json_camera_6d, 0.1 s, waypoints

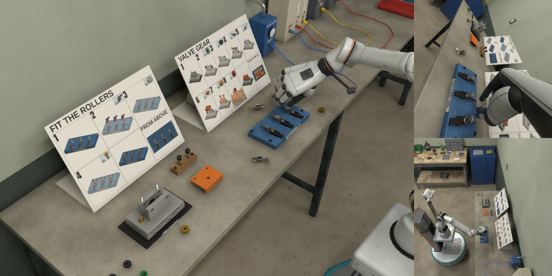R 289 -124 1660, -25 44 86, -91 19 -36, 7, tips 21 46 177, 22 87 179, 9 62 104, -14 57 92, -31 56 82. Base. Camera 1099, 0 -75 -67
{"arm": {"position": [0.289, -0.124, 1.660], "rotation": [0.323, 0.878, -0.352, -0.913, 0.193, -0.358], "gripper": 0.007, "thumb": [0.021, 0.046, 0.177], "index": [0.022, 0.087, 0.179], "middle": [0.009, 0.062, 0.104], "ring": [-0.014, 0.057, 0.092], "little": [-0.031, 0.056, 0.082]}, "base": [0.000, 0.000, 0.000]}

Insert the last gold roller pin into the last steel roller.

{"arm": {"position": [0.299, -0.158, 1.684], "rotation": [0.186, 0.908, -0.376, -0.964, 0.096, -0.246], "gripper": 0.008, "thumb": [0.021, 0.045, 0.177], "index": [0.022, 0.087, 0.179], "middle": [0.009, 0.062, 0.106], "ring": [-0.014, 0.058, 0.093], "little": [-0.030, 0.056, 0.083]}, "base": [0.000, 0.001, 0.000]}
